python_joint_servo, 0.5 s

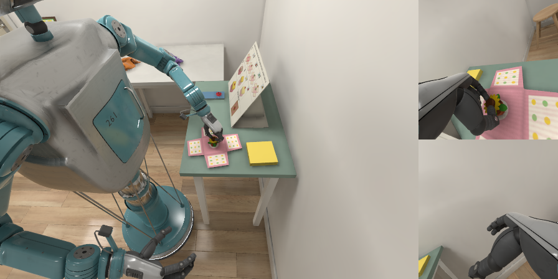R joints -40 14 21 126 71 -23 24, 331 -299 145, 58 70 -42, 77 -64 0, 85, tips 15 -3 124, 21 97 125, 4 97 125. L joints 26 49 -58 114 25 -50 31, 393 172 43, 0 0 -100, -85 52 0, 8, tips 18 -30 107, 18 -61 109, 6 -44 65. Torso joints 386. Base. Camera 456 -419 715, -10 66 -75, 100 8 -6
right.servo_j([-0.706, 0.249, 0.360, 2.205, 1.236, -0.409, 0.420])
right.gripper.move(0.085)
right.move_thumb(0.015, -0.003, 0.124)
right.move_index(0.021, 0.097, 0.125)
right.move_middle(0.004, 0.097, 0.125)
left.servo_j([0.448, 0.860, -1.009, 1.996, 0.442, -0.876, 0.545])
left.gripper.move(0.008)
left.move_thumb(0.018, -0.030, 0.107)
left.move_index(0.018, -0.061, 0.109)
left.move_middle(0.006, -0.044, 0.065)
torso.move(0.386)
base.move(0.000, 0.000, 0.000)

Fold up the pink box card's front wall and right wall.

right.move_middle(0.004, 0.096, 0.125)
left.servo_j([0.629, 0.916, -1.240, 1.995, 0.417, -0.814, 0.706])
left.gripper.move(0.000)
left.move_thumb(0.017, -0.033, 0.105)
left.move_index(0.019, -0.056, 0.106)
left.move_middle(0.006, -0.044, 0.066)
